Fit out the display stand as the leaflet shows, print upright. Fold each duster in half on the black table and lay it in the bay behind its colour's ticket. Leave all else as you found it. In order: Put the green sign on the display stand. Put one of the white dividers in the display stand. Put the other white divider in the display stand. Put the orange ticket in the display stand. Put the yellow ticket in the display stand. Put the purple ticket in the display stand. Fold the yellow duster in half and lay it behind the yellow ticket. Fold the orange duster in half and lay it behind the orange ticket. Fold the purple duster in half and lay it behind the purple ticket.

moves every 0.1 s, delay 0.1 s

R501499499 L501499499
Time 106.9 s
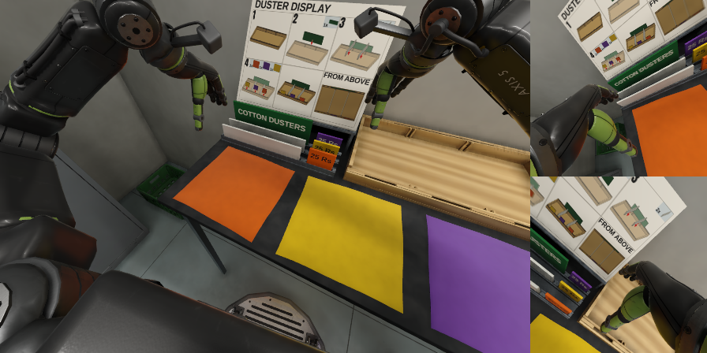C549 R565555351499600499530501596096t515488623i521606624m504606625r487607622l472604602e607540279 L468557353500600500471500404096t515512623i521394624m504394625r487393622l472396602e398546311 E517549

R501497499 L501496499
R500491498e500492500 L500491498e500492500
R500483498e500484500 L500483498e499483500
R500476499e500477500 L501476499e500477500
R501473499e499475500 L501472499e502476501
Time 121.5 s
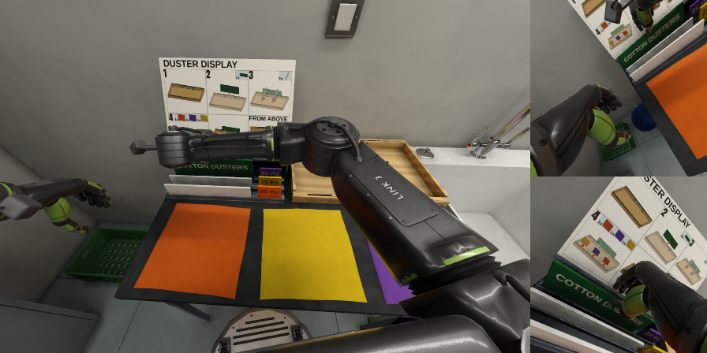C546 R456595363502595530505470595019t515530624i521564625m504564625r488564622l473566609e532551319 L404589305500600500496500400050t515486625i521421625m504421625r488420622l473418609e370548213 E492547

R503518499e500518499
R503521499e501523499
R503518500e500518498 Le501499498
R503512499
hold
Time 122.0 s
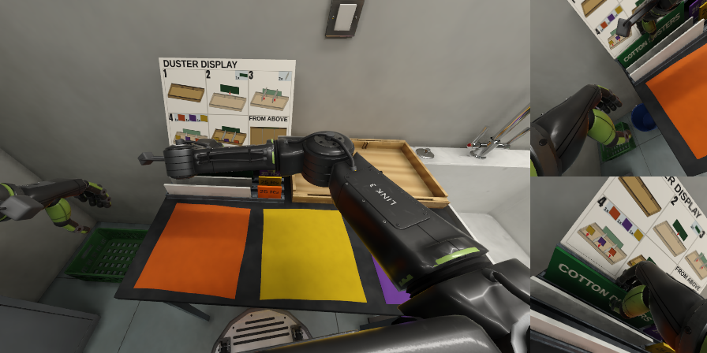C546 R457604363502595530505470595019t515530624i521564625m504564625r488564622l473566609e532559319 L404590305500600500496500400050t515486625i521421625m504421625r488420622l473418609e370548213 E492547

hold
hold
Rt501507500i500496500m500496500
Rt502514499
hold
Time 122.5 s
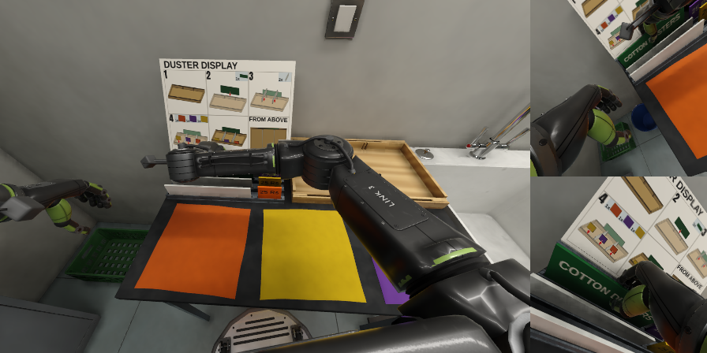C546 R457605363502595530505470595014t515533624i521562626m504562626r488564622l473566609e533560319 L404590305500600500496500400050t515486625i521421625m504421625r488420622l473418609e370548213 E492547

hold
Rt500504499
Rt500505498i500498499m500498499
Rt500507498i500497499m500497499
Rt499507497i500496499
Rt499508497m500496498
Rt499509496i500495499m500495498
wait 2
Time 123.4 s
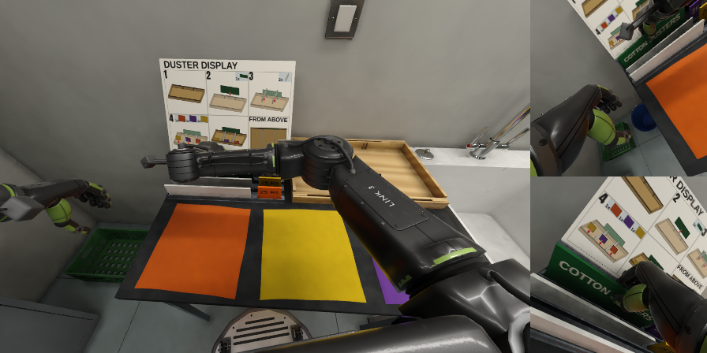C546 R457605363502595530505470595002t515543623i521560626m504560625r488564622l473566609e533560319 L404590305500600500496500400050t515486625i521421625m504421625r488420622l473418609e370548213 E492547

hold
R501487499
R501474499
R501462499
R504457499
R513459498e509477503 Le500500500
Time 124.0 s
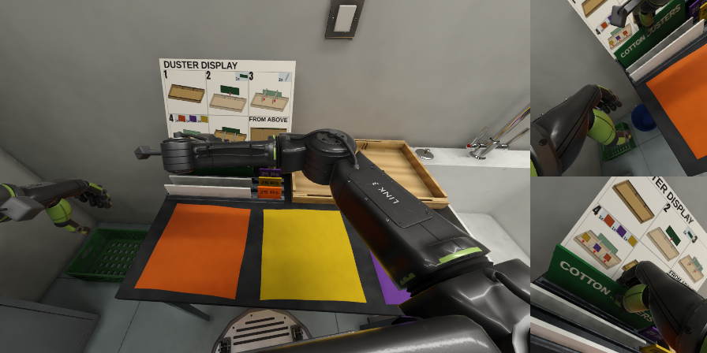C546 R457596363502595530505470595002t515543623i521560626m504559625r488564622l473566609e533556319 L404590305500600500496500400050t515486625i521421625m504421625r488420622l473418609e370548213 E492547

R524469498e521482506
R539482497501500500500e535491508 Le500500499
R550494496e546497507
R555500496 Le500504499
R555498496
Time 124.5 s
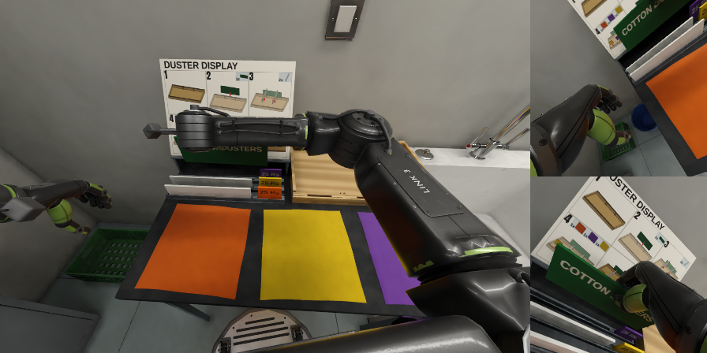C546 R473583362502595531505469595002t515543623i521560626m504559625r488564622l473566609e548548322 L404590305500600500496500400050t515486625i521421625m504421625r488420622l473418609e370548213 E492547

R555498496
R555502495500499499500
R555500495
R555499495
R554499496500500500500e552500481
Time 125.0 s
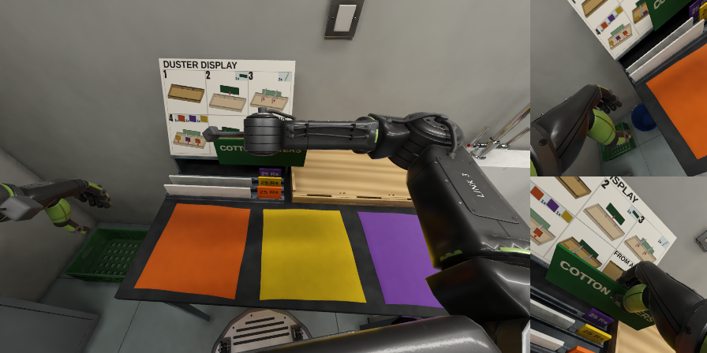C546 R502583360502595532504468595002t515543623i521560626m504559625r488564622l473566609e577550320 L404590305500600500496500400050t515486625i521421625m504421625r488420622l473418609e370548213 E492547

R555499496e551498475
R555499496e552500471
R554500495e549502466
R555499496501499500500e548500460
R555499496
